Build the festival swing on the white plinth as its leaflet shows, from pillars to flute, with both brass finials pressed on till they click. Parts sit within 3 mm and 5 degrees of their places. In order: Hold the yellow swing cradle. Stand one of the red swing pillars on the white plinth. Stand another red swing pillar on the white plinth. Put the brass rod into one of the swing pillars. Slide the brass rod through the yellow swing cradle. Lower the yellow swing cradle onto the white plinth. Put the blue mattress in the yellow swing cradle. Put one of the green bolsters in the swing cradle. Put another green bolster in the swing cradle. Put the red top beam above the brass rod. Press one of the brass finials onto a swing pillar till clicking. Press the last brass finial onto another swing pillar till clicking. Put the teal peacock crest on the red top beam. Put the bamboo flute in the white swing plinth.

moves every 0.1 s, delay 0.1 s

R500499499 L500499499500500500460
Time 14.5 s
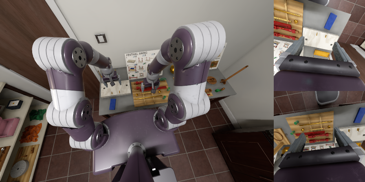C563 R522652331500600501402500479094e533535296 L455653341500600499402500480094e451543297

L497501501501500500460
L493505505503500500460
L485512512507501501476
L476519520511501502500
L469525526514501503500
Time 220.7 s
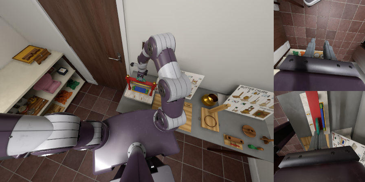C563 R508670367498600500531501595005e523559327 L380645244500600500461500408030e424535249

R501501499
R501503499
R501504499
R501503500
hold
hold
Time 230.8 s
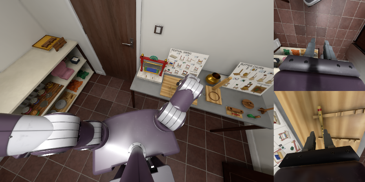C563 R618728383510594533472534410028e584623328 L380645244500600500461500408030e423535249

hold
hold
hold
R499499499
R498498499
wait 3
R498506502500499500500
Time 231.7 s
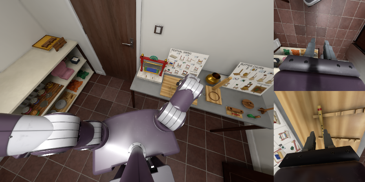C563 R617728383510594533471534410028e584622328 L380645244500600500461500408030e423535249

R497513503
R497520503
R497523502
R498521501
R500515500
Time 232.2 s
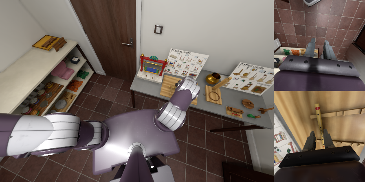C563 R616737385509594532472534410028e583633328 L380645244500600500461500408030e423535249

R500508499
hold
hold
hold
R500501499500500500472
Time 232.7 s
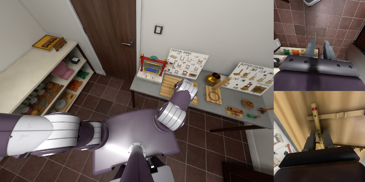C563 R616740385510594533472534410028e583636328 L380645244500600500461500408030e423535250

hold
hold
hold
hold
hold
R500492500
